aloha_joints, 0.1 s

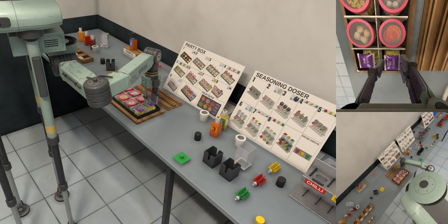R joints 88 93 -83 123 -84 95 -67, 587 -183 65, 0 -1 -100, 98 21 0, 40. Torso joints 617. Base. Camera 18 -1269 819, 44 71 -55, 87 -49 7
[1.538, 1.625, -1.443, 2.138, -1.460, 1.653, -1.173, 0.33, 0.617, 0.000, 0.000, 0.000]

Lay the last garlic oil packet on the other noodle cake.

[1.536, 1.620, -1.452, 2.140, -1.468, 1.648, -1.170, 0.30, 0.617, 0.000, 0.000, 0.000]
